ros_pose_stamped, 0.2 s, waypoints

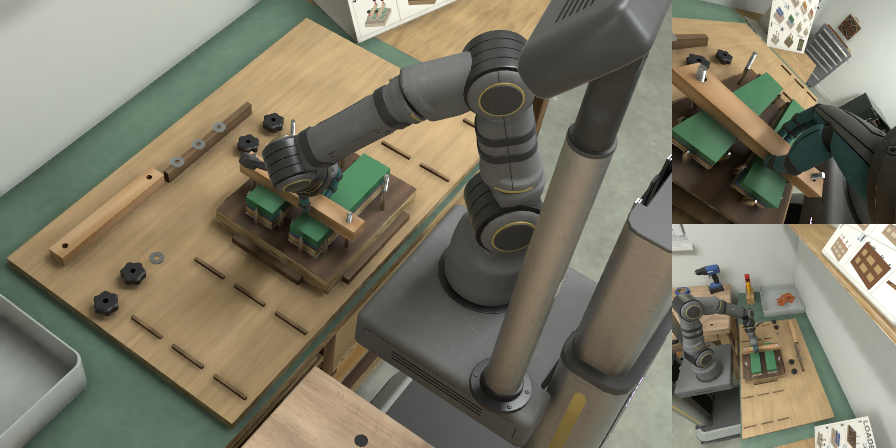R 337 79 122, 7 1 -100, -1 -100 -1, 30, tips 13 19 105, 18 61 105, 4 61 106. Base. Camera -244 928 1326, 34 -53 -78, -80 -59 6
pose: {position: {x: 0.3366, y: 0.0793, z: 0.1216}, orientation: {x: -0.999, y: 0.003, z: -0.035, w: 0.006}}
gripper: {position: 0.0296}
thumb: {thumb_x: 0.0130, thumb_y: 0.0185, thumb_z: 0.1049}
index: {index_x: 0.0178, index_y: 0.0607, index_z: 0.1051}
middle: {middle_x: 0.0040, middle_y: 0.0609, middle_z: 0.1055}
base: {forward: 0.0000, left: 0.0000, turn_left: 0.000}

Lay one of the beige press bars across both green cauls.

pose: {position: {x: 0.3642, y: 0.0734, z: 0.1556}, orientation: {x: -0.999, y: -0.043, z: -0.031, w: 0.006}}
gripper: {position: 0.0405}
thumb: {thumb_x: 0.0131, thumb_y: 0.0120, thumb_z: 0.1049}
index: {index_x: 0.0178, index_y: 0.0662, index_z: 0.1051}
middle: {middle_x: 0.0040, middle_y: 0.0644, middle_z: 0.1055}
